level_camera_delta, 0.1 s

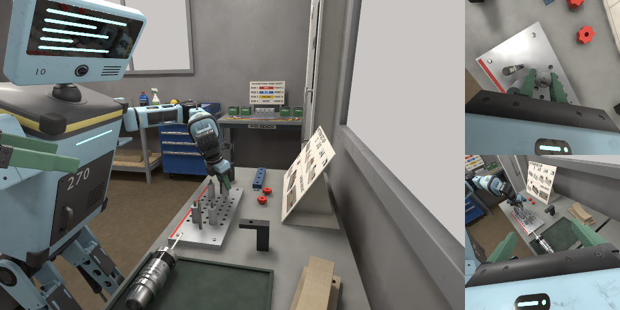R -269 118 367, 63 43 64, 71 -1 -70, 110. L -36 431 918, 28 94 19, 58 0 -82, 27. Base. Camera 508, -1 32 95, 100 2 0

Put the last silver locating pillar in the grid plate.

R500500500 L500505500500500500474
